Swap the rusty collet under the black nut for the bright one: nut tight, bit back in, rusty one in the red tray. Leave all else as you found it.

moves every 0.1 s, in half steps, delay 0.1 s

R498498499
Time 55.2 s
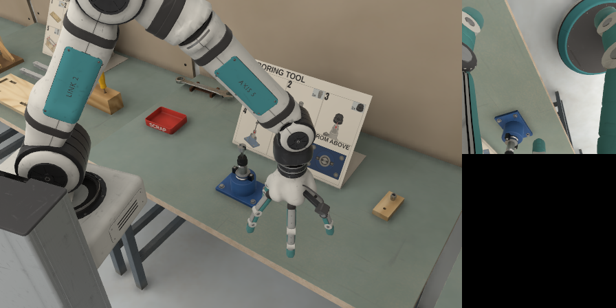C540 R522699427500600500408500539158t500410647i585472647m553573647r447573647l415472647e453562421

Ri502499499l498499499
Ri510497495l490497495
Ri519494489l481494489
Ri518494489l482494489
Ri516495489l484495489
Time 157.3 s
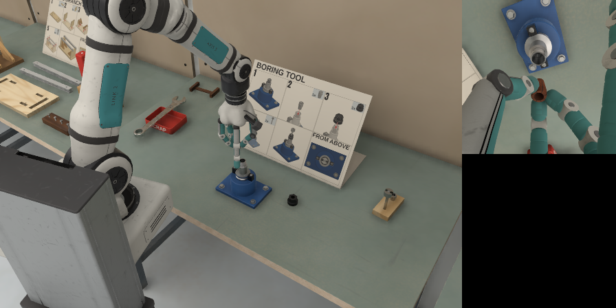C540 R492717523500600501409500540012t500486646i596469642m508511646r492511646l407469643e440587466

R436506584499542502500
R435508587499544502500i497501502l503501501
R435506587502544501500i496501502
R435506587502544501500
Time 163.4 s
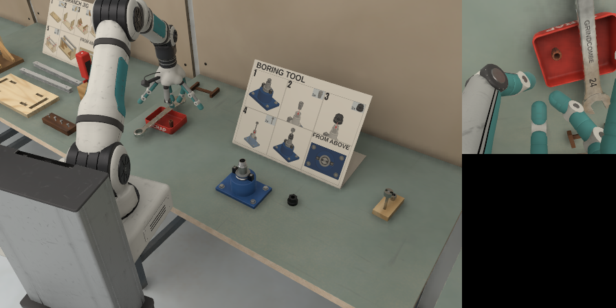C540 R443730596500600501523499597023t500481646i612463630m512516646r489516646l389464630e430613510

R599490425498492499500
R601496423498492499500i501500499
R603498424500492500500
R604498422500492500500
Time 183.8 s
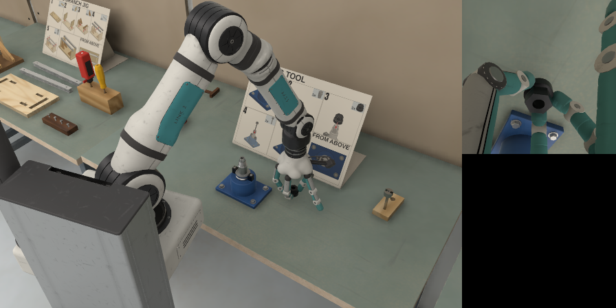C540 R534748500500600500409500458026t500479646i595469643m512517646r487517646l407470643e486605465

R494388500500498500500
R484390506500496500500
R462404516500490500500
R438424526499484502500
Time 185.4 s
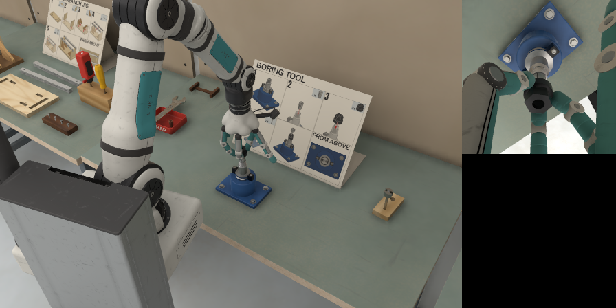C540 R497723516500600500428500430026t500479646i595469643m512517646r487517646l411471645e457588457

hold
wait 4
R501498496m494492495
hold
hold
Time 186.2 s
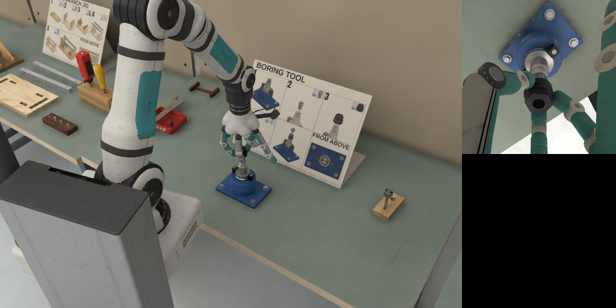C540 R497723516500600500428501430026t500479646i595469643m512517647r487517646l411471645e457588457

hold
R501500498500508500500
R501502498499516502500
R501504498499532502500
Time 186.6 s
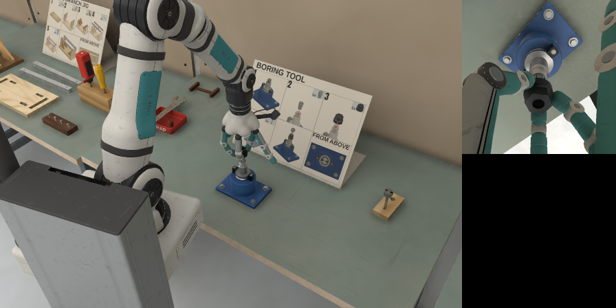C540 R497724516500600500424500434026t500479646i595469643m512517646r487517646l411471645e457588458

R501508496500548500500
R499510496500558500500
R499512498500560500500
R501512498500552500500
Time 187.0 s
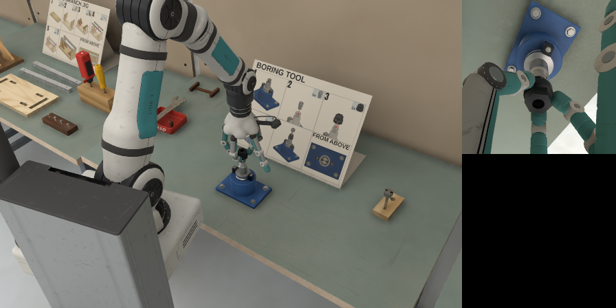C540 R497726516500600500405500469026t500479646i595469643m512517646r487517646l411471645e458589459

R501512498500538500500
R501514498500520500500
R499514498
R499512498
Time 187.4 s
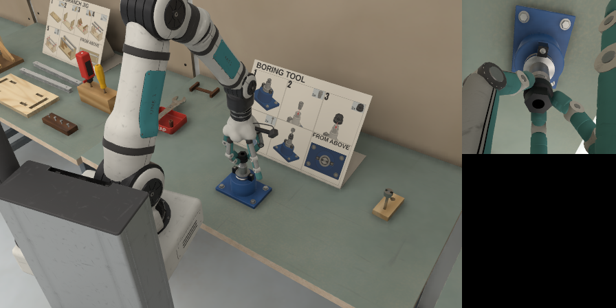C540 R497730516500600500401500486026t500479646i595469643m512517646r487517646l411471645e460590461

R499508496500502500500
R501502496500518500500
R501500498500540500500
R501500498500570500500
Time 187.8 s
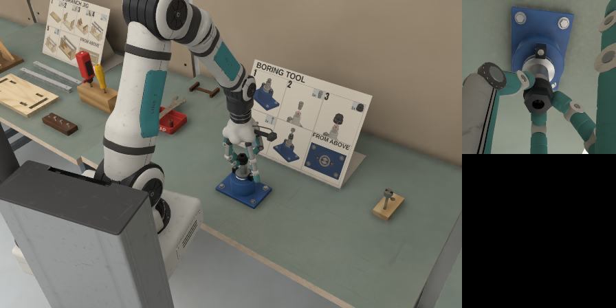C540 R497731516500600500400500495026t500479646i595469643m512517646r487517646l411471645e460590462

R501500498500592500500
R501500498500602500500
R501500498500604500500
R501500496500604500500
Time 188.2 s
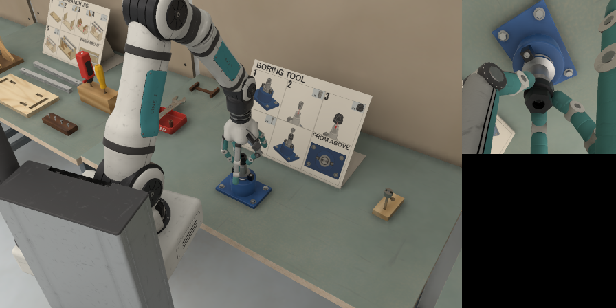C540 R497731516500600500425500566026t500479646i595469643m512517646r488517646l411471645e460590462

R501500496500604500500
R501500496500606500500
R501500496500606500500
R501500496500604500500
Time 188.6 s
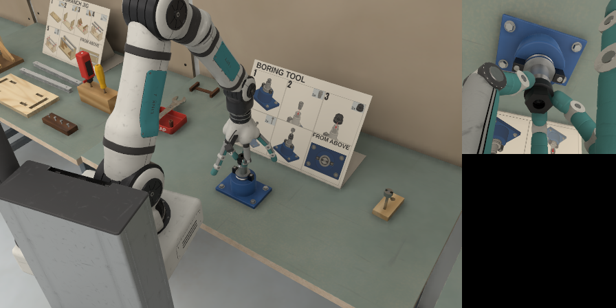C540 R497731516500600500493500600026t500479646i595469643m513517646r488518646l411471645e460590462

R501500496500604500500
R501500496500604500500
R501500496499604502500
R501500496499604502500
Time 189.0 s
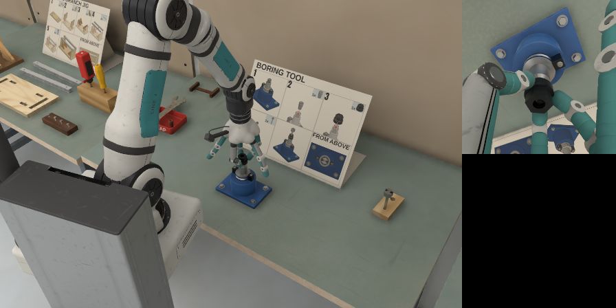C540 R497731516500600500564500577026t500479646i595469643m513517646r488518646l411471645e460590462

R501500496500604500500
R501500498500604500500
R501500498500604500500m493493495r503492496
R501500496500606500500
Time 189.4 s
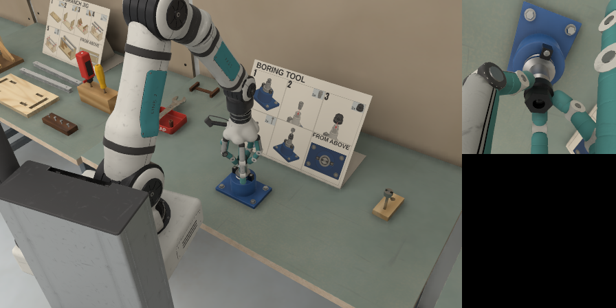C540 R497731516500600500598500521026t500479646i595469643m513516646r488517646l411471645e460590462

R501500496500606500500
R501500496500604500500
R501500498500604500500
R499500498500604500500
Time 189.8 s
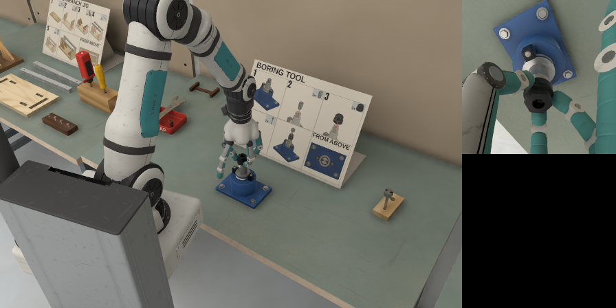C540 R497731516500600500584500446026t500478646i595469643m512516646r488517646l411471645e460590462

R499500498500604500500
R501500498500604500500
R501500498500604500500
R501500498500604500500
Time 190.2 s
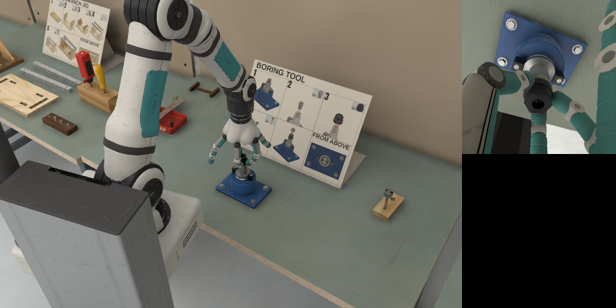C540 R497731516500600500523500403026t500479646i595469643m512517646r487517646l411471645e460590462

R501500498500590500500
R501500498500572500500
R501500498501544498500
hold
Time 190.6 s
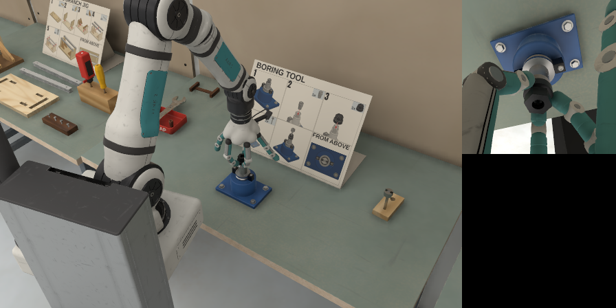C540 R497731516500600500464500407026t500479646i595469643m512517646r487517646l411471645e460590462

R501498498500502500500
hold
R501500498t500509496m496493497r504493497
R501500498500498500500t500504498i502500499m498497498r502497498
